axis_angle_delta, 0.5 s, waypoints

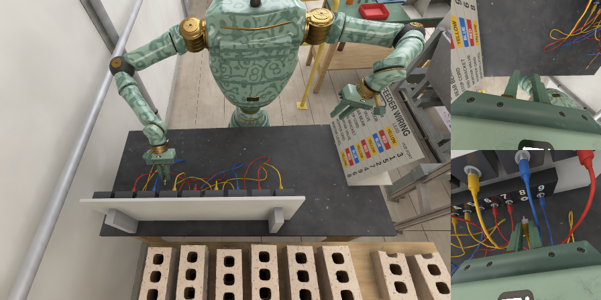R 530 -386 142, 61 2 -80, 2 -100 -1, 13. L 373 293 313, -1 -34 -94, -5 -94 34, 26. Base. Camera 893 -74 969, -51 -6 -86, 0 100 -7

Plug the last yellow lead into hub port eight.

right position: 4.3 -0.1 -5.8; rotation: 0.03 -0.96 -0.26 5.4; gripper: 0.0
left position: 0.0 0.0 0.0
base: 0.0 0.0 0.0
